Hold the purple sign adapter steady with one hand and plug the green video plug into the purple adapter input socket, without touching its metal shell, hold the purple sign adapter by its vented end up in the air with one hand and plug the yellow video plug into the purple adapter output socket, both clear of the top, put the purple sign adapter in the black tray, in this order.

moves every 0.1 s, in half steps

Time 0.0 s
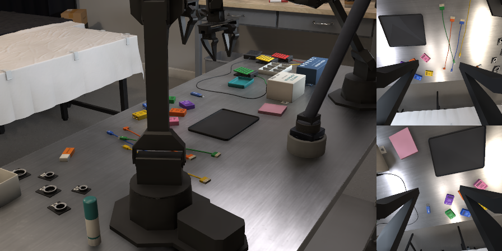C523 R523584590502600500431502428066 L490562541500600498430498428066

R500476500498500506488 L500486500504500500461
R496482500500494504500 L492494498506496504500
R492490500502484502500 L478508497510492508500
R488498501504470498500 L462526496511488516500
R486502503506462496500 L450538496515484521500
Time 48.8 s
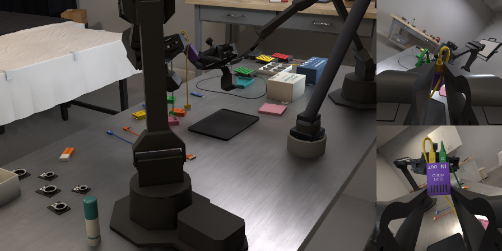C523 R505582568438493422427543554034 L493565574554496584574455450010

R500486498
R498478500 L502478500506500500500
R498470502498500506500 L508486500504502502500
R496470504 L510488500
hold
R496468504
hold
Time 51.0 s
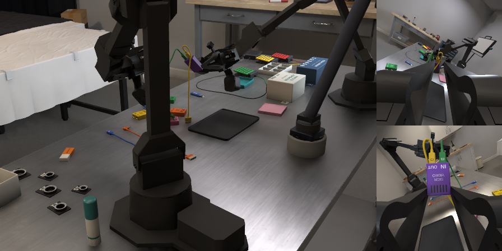C523 R508591569442514420428536559034 L477566552556497583574455449015

R526530507546490494500 L479484467
R532530505548490494500
R536528506546490494500
R540528506546490494500
R544524508546488492500
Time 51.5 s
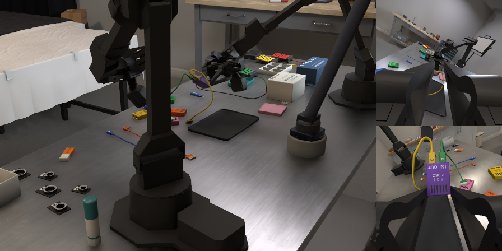C523 R514604571450545426427523564034 L476566549556498583574455449015

R548520512548488492500
R551518516548488494500
R551514518548490494500
R551512520548490494500
R549510520546490494500
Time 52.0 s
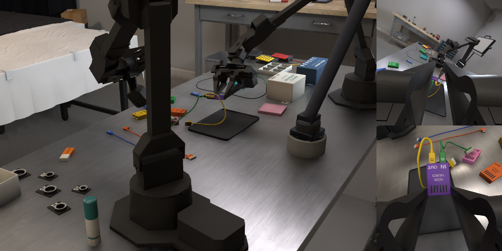C523 R524613574460569440424512564034 L476566549556498583574455449015

R545506518544488496500
R543506516540488498500
R539504516534490499500
R537506514526492501500
R533518515518496501500
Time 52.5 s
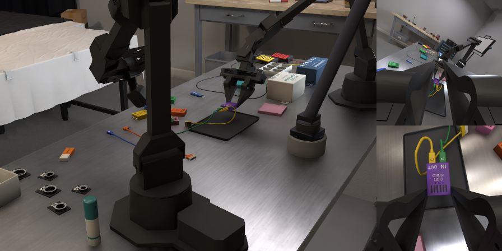C523 R534621578469586459420500560034 L476566549556498583574455449015

R527528517
R519526513504500502500
R510520508
R502512506
hold
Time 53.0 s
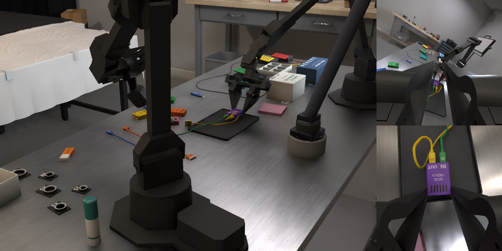C523 R538627580470587461420498559034 L476566549556498583574455449015

hold
hold
hold
hold
hold
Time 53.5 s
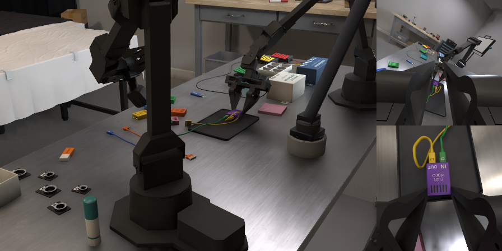C523 R538627580470587461420498560034 L476566549556498583574455449015

hold
R498498500
R498500498
R498502498
hold
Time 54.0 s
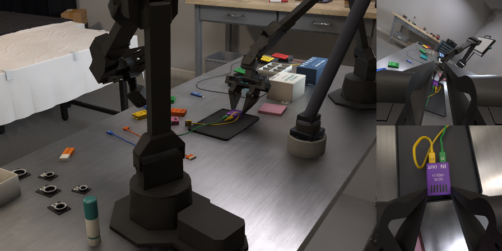C523 R538627580469587461420498560034 L476566549556498583574455449015

hold
hold
hold
hold
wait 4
R496486498500500504500
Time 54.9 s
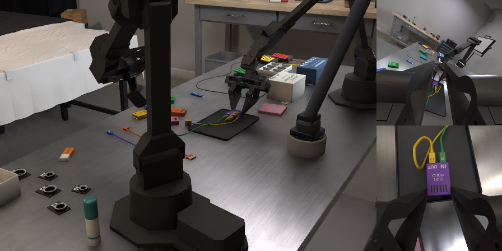C523 R537627580469587461420498560034 L476566549556498583574455449015

R490474500498502506511
R490472500
R490472500498502508500
hold
R490466500
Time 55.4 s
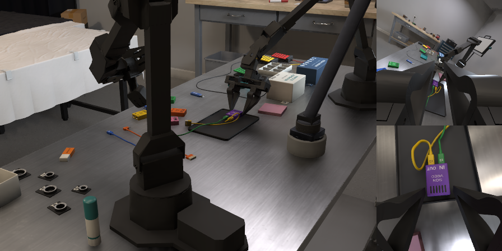C523 R537627580468586461421498561045 L476566549556498583574455449015

R490446502
R492418506500502508507
R494388510
R491366514
R493360518
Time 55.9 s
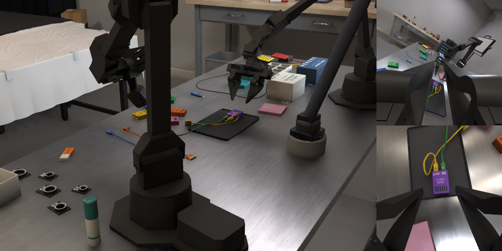C523 R539615581468587461421498561052 L476566549556498583574455449015

R495368520
R497384518
R495402514
R494426508
hold
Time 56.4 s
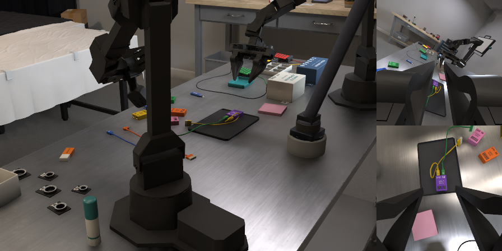C523 R540601583468587462421498561052 L476566549556498583574455449015

hold
hold
hold
hold
hold
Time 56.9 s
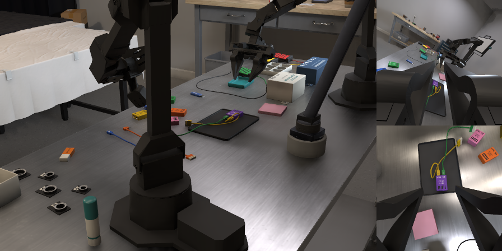C523 R540601583468587462421498561052 L476566549556498583574455449015

hold
hold
hold
hold
hold
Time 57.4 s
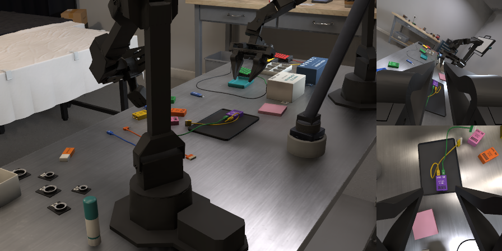C523 R540601583468587462421498561052 L476566549556498583574455449015

done
